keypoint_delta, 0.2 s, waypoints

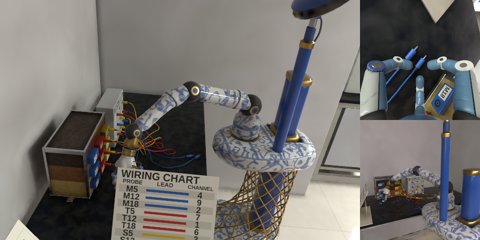R -183 951 1014, -16 86 -48, -95 -27 -16, 34, tips 0 -25 132, 22 12 132, -22 13 133. Base. Camera 990, 4 50 86, 100 -7 0

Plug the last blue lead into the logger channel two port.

R515504492485502499475499518t500500500i501500500m500500500 B500500500
